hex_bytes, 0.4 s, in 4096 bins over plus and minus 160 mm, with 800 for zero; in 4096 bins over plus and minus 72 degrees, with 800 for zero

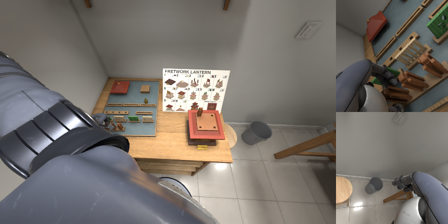R 513 235 154, 0 100 0, 57 0 82, 96, tips 15 -12 123, 21 106 124, 4 106 125, -13 107 122, -28 104 102. L -396 697 369, -20 98 1, -2 0 -100, 35, tips 15 -22 124, 24 -72 125, 6 -72 125, -10 -40 66, -21 -40 59. Base. Head 35 56. Camera 767, 0 83 56, 100 0 0

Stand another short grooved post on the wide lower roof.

800800800800800800000800800800800800800800800800800800800800800800800800800800800800D5980678A7F57FB85B7FC8018657F6800800800800800800800800800800800
